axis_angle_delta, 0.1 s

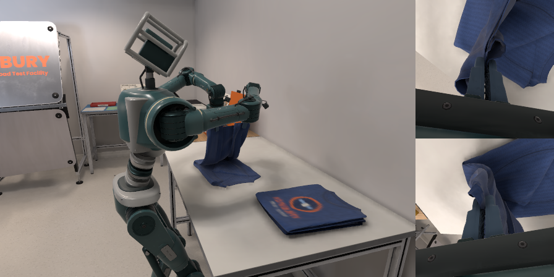R 538 115 251, 1 35 -94, -25 -91 -34, 4. L 375 120 251, 14 34 -93, 21 -93 -31, 4. Base. Camera -200 -1052 581, 39 87 -28, 91 -41 -1

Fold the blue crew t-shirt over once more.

right position: -0.1 -1.6 -1.1; rotation: 0.96 -0.16 0.23 2.2; gripper: 0.0
left position: -0.1 -1.7 -1.2; rotation: 0.96 0.03 -0.27 1.9; gripper: 0.0
base: 0.0 0.0 0.0
